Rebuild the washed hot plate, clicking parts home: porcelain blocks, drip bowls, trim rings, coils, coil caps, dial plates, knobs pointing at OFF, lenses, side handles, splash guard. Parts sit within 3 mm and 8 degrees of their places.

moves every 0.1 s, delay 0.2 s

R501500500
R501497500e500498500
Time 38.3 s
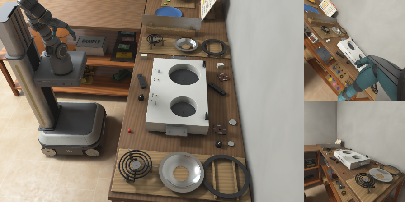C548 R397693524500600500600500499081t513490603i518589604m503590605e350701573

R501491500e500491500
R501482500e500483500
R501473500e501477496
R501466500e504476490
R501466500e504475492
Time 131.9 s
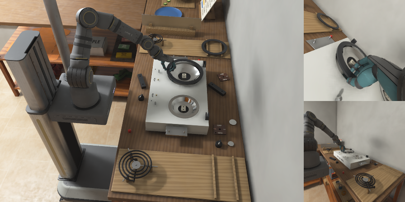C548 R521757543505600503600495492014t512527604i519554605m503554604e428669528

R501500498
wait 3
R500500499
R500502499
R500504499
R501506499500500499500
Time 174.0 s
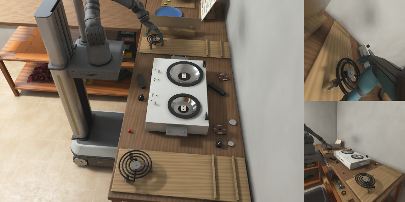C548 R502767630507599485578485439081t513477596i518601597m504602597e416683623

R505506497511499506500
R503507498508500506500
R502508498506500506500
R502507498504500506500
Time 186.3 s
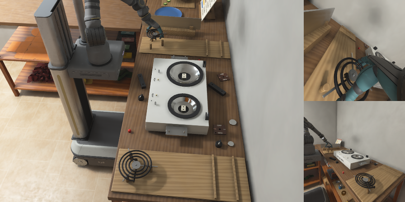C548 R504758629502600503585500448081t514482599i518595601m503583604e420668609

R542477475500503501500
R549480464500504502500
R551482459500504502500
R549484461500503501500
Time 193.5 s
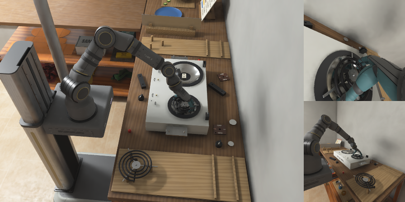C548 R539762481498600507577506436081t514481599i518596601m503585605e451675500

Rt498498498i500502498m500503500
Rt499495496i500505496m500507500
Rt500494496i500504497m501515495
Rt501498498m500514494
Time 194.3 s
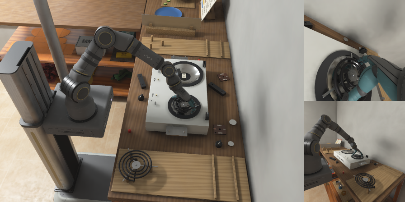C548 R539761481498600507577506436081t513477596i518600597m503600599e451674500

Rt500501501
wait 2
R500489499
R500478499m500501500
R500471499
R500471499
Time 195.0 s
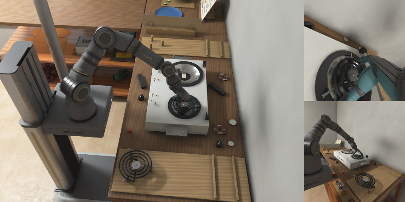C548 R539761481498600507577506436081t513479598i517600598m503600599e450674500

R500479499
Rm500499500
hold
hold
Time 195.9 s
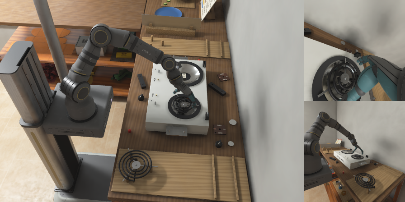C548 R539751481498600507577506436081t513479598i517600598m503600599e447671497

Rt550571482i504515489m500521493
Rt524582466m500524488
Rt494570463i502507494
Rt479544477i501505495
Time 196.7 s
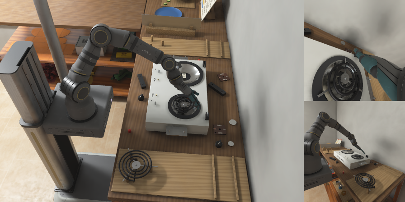C548 R539751481498600507577506436025t553583564i521615588m503625590e447671497

Rt474463502i497442508m502430466
Rt474467495m502462459
Rt482478494
Ri500495499
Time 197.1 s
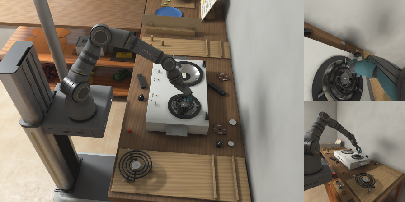C548 R539751481498600507577506436000t528549572i514548607m505539572e447671497

Rt496496498i500497499m500499497
R502503499498500499500t498498498i500497499
R505510498495500498500i500497499
R507515497493500498500t499499499
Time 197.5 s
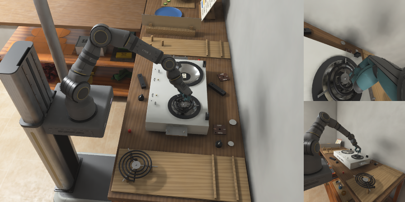C548 R539751481498600506577506436000t519538568i514543605m505536563e447671498

R506518497
R503517498i500499500
R501515499
R501513499
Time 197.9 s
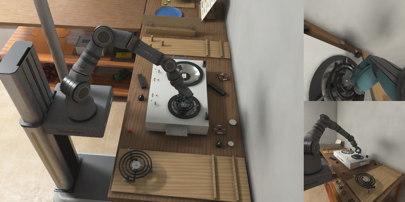C548 R541756480499600501577501436000t518537567i514541605m505536562e449674501

R500512499
R500514500500500500500
R499517500
R499516501
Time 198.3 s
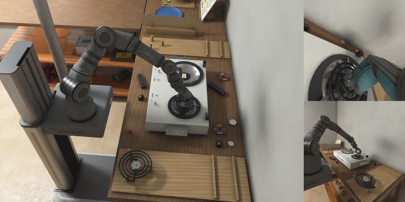C548 R542758480501600500577500436000t518537567i515538604m505536562e450676502

R498511501
R498501502
R498489501i499504501
R499480501i499505502
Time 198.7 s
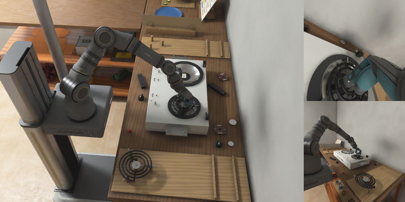C548 R542758480501600500576499436000t518537567i515538604m505536562e450676502

R500474500
R500477499i500502501
R500485499i500501500
Ri500499500
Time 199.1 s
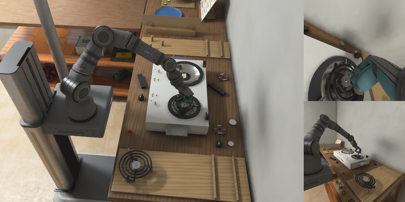C548 R541753480500600500577500436000t518537567i514541605m505536562e448673501

R500497499
hold
hold
Ri500501500
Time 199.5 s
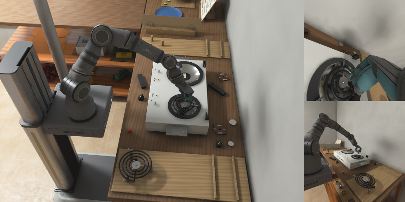C548 R541751480500600500577500436000t518537567i514540605m505536562e448673500

Rt499500509i499511503m500501504
Rt497489527i498535502m499510520
Rt496466535i501557493m498539534
Rt496441521i504554486m498566526
Rt497441499i504541482m499566509
Rt497461489i503521487
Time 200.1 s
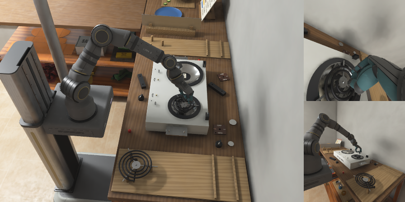C548 R541751480500600500577500436033t515521598i513579607m504554591e448673500

Rt498481488i502511490
Rt500491493i501504496
Rt501496496i501502498
R500498499t501501501i500495504m500496503
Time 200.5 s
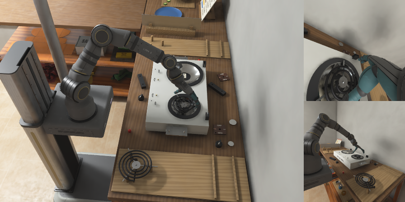C548 R541751480500600500577500436081t512473593i517608592m503609592e448673500

R498490496t500509507i500489508m500491507
R495482491500498500500t500512508i500487509m500487509
R486484474500489500500t500510507i500494504m500489508
R478492456501479501500t500506504i500495503m500495503
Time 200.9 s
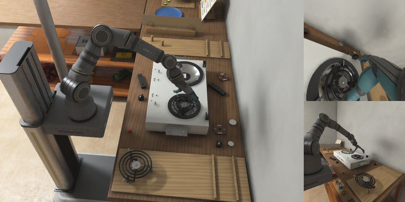C548 R541749480500600500577500436081t513473594i517604595m503605596e447671499

R479502440501472501500t500503502i500497502m500497502
R485507432501469501500t500500501i500499501e496479437
R489508430500470500500t500500499i500494503m500495502e500487438
R487507430500473500500t500498499i500499501m500499501e499492441
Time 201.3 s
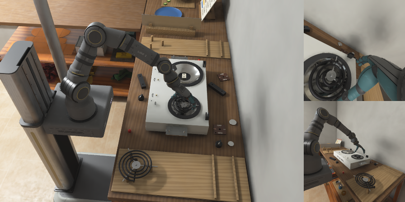C548 R535748467499600501588502453081t513482599i517597600m503597601e443663484

R481506430499475500500t500502500m500499500
R471505428499475500500t500509503i500495502m500497500
R461506426499474500500t500502501i500501500m500501500
R450507429500473500500i500501499
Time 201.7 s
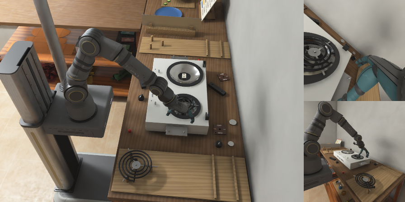C548 R532750449497600501597503477081t513481599i517595601m503595602e443661471

R442507433500473499500
R434508441500472499500m500501499
R427508448500472499500
R423509456500471500500
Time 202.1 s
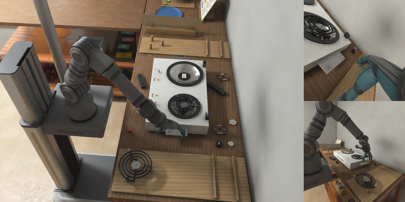C548 R515753425496600500600503508081t513484600i518595601m503596602e437661454

R421510460500470501500
R428511458499470501500
R439510455499472501500
R455509459499477501500
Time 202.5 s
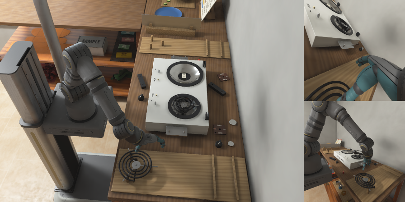C548 R495755412497600499594503535081t513484600i518596600m503596601e433661449

R469507468500483502500
R482504480
R491502490500495501500
hold
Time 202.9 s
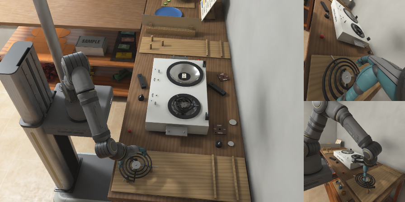C548 R478758399497600498580504559081t513484600i518596600m503596601e433666439

hold
hold
hold
hold
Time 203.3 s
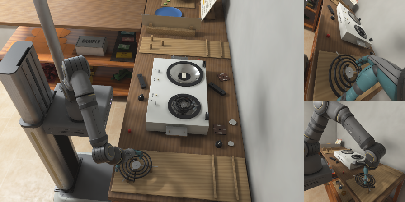C548 R477759397497600498579504562081t513484600i518596600m503596601e433666438

hold
hold
R501500501
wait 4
R501501500
R501503500
R501505500500501500500
R500507500
R500508500500502500500
R500508500
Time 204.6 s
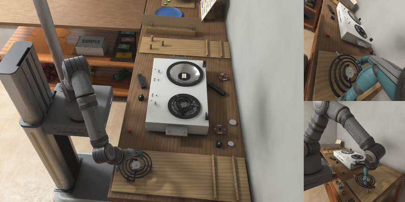C548 R477760397497600498579504561081t513484600i518596600m503596601e434666438

R501508500499502501500
R501508500
R501508500
R500508500500501500500
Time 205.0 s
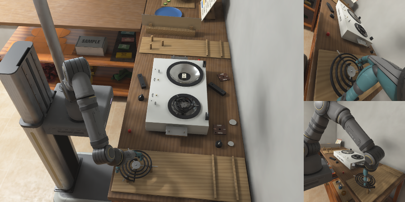C548 R477762397496600497580504560081t513484600i518596600m503596601e434667437

R500508500
R500508500
R501507500
R501507500
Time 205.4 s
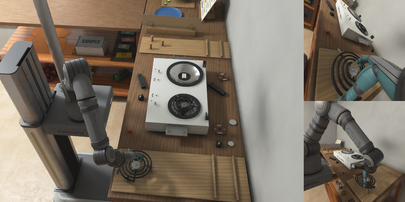C548 R477764397496600497581505559081t513484600i518596600m503596601e435667436

R501507500
R500507500
R500507500
R500507500
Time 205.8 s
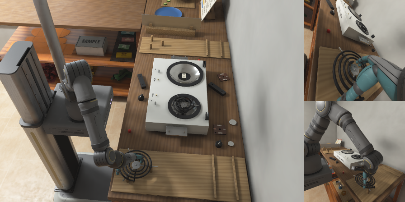C548 R477767397496600497581505559081t513484600i518596600m503596601e435668435

R499506499
R499506499
R499505499
hold
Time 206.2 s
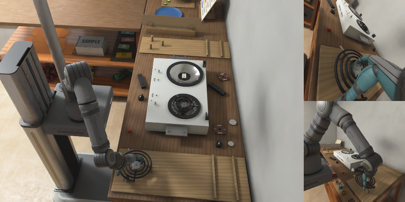C548 R477769397496600497581505559081t513484600i518596600m503596601e436669434

hold
Ri500499501m501499501
hold
hold
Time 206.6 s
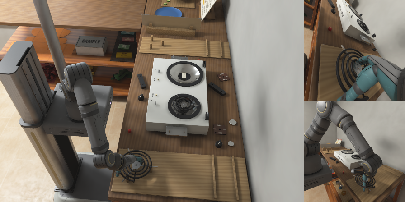C548 R476770397497600497581504559081t513483600i518596600m503597601e436670434

Rm500498501
Rt500504502m500499500
Rt500509504
Rt500502501i500497502m500498501
Rt500505501i500493503m500497501
Rt500509501i500489503m500494501
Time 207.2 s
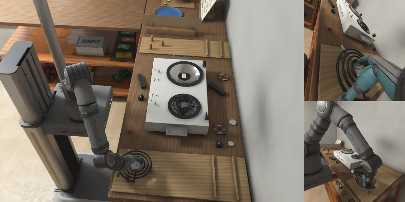C548 R476770397497600497581504559081t513486601i518596601m504596602e436670434

Rt500512502i500489503m500494501
Rt500511502i500490503m500494501
Rm500494502
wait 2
Rt501511503m500495501
hold
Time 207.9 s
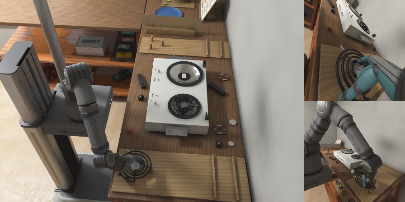C548 R476770397497600498581504559081t513490603i518591603m504593603e436670434

hold
R501500500t500513503i499491503
R500499500
R500497500
R500496500
R501494500
R501492500
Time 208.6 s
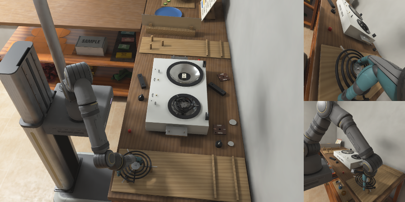C548 R476770397496600497581505559081t513490603i518591603m503593603e436670434

hold
hold
hold
hold
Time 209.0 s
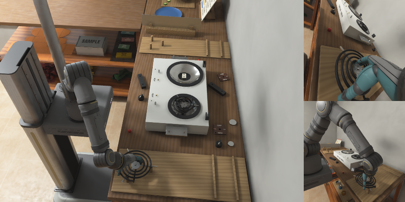C548 R476768397496600497581505559081t513490603i518591603m503593603e435669435

R500491500
R500484500
R500477500
R501474500
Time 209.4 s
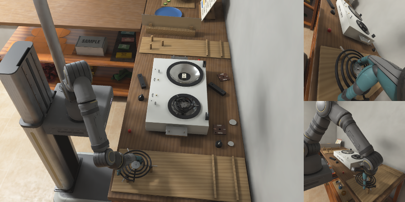C548 R476766397496600497581505559081t513490603i518591603m503593603e435668436

R501472501
R501470502
R504465508
R510460514
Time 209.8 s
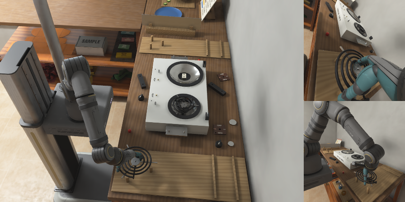C548 R476758397496600497581505559081t513490603i518591603m503593603e433665439

R524461521
R538466526
R549475531
R554483536
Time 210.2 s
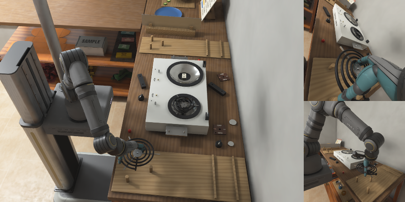C548 R480748401496600497581505559081t513490603i518591603m503593603e431662444

R555490541
R554495545
R551498549
R548499552
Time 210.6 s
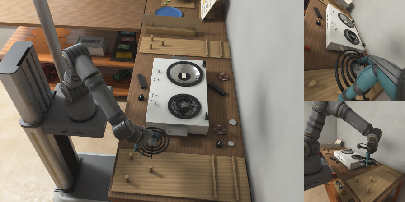C548 R499743414496600497581505559081t513490603i518591603m503593603e434661450

R545499555
R542499558
R538499560
R535499562
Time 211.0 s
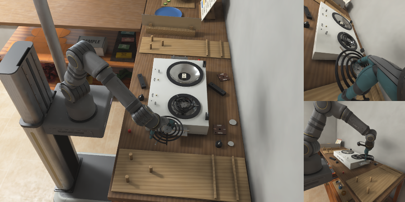C548 R513743430496600497581505559081t513490603i518591603m503593603e437661453

R531499564t499514502i499492502m502495501
R527499565
R523499566
R520499567
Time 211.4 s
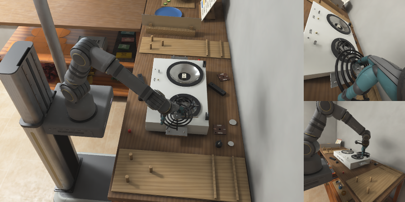C548 R524743450496600497581505559081t513491603i518592602m504594603e440661458

R516498569t499511501i498489503m501492501
R513498569
R508498570
R505499570
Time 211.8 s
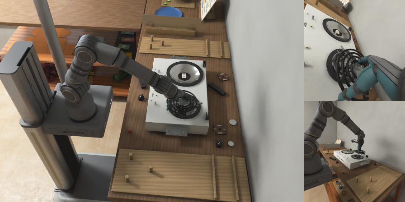C548 R529743471496600497581506559081t513492603i518593602m504595603e442661463

R500499570
R497499570
R493499570
R491499570501499499500
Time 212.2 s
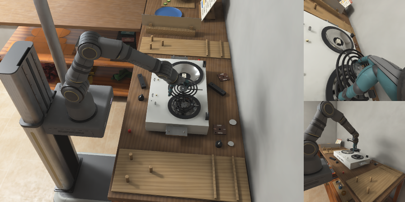C548 R530743493496600497581505559081t513493604i518593602m504595603e443661468

R496499569
R505500568
R514504566
R520510563
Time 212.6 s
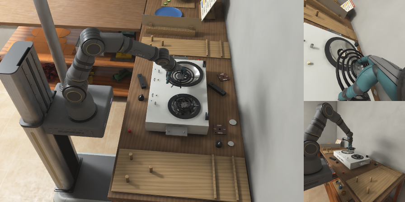C548 R529743515496600497580505559081t513493604i518593602m504595603e444662475

R521518554e526524534
R518524544t498509501i499488504m501491502e524524530
R512526529
R507523516
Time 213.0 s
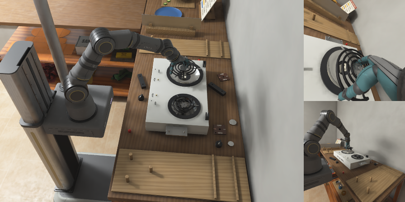C548 R535748533496600497580505559081t513493604i518593602m504595603e453669485

R504516506
hold
hold
hold
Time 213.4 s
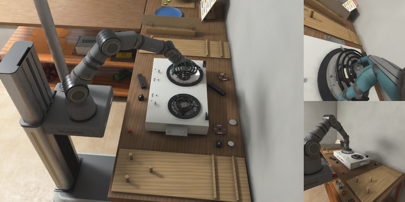C548 R537754537496600497580505559081t512492603i518593602m504595603e456673488

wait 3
R499498498
R499497498
hold
R499498498
hold
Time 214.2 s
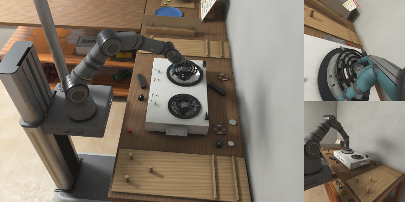C548 R537755537496600497580505560081t512492603i518593602m504595603e456673488

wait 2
R500499499500501500500
R499502500500503500500
R499504501500504500500
R499505501500504500500t500510501
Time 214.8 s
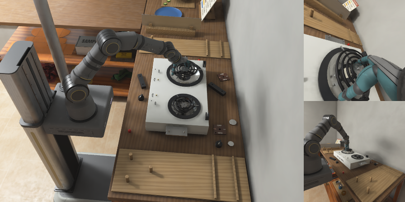C548 R537755537496600497581505559081t512492603i518593602m504595603e456673488

R499505500
R499505500
R499505500
R500506499
